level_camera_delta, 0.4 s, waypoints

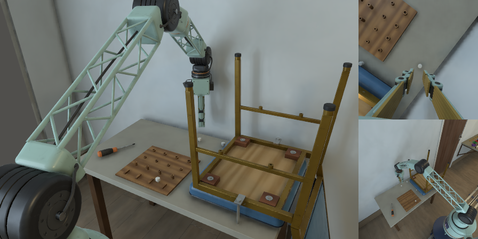R 77 675 1337, -1 100 -1, 8 1 100, 31. Base. Camera 803, -2 44 90, 100 6 0

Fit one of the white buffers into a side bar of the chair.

R487583507501498499500 B500500500
